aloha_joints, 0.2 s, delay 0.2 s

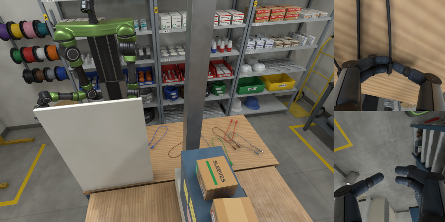R joints 50 -12 129 -23 -81 -129, 298 -517 152, 22 -4 -97, 18 98 0, 22, tips 0 -20 129, 12 19 130, -12 19 131. L joints -14 4 87 37 -76 119, 473 49 0, -11 -2 -99, 30 -95 -1, 8, tips 0 14 128, 12 -9 130, -12 -12 131. Torso joints 763. Base. Camera 1510 340 1113, -78 8 -63, 13 99 -3
[-0.241, 0.076, 1.512, 0.651, -1.329, 2.082, 0.06, 0.000, 0.014, 0.128, 0.012, -0.009, 0.130, -0.012, -0.012, 0.131, 0.876, -0.207, 2.243, -0.395, -1.417, -2.253, 0.17, 0.000, -0.020, 0.129, 0.012, 0.019, 0.130, -0.012, 0.019, 0.131, 0.763, 0.000, 0.000, 0.000]

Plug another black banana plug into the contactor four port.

[-0.241, 0.078, 1.496, 0.649, -1.326, 2.078, 0.00, 0.000, 0.003, 0.122, 0.012, -0.003, 0.126, -0.012, -0.002, 0.125, 0.875, -0.205, 2.244, -0.396, -1.420, -2.253, 0.17, 0.000, -0.020, 0.129, 0.012, 0.019, 0.131, -0.012, 0.019, 0.131, 0.763, 0.000, 0.000, 0.000]
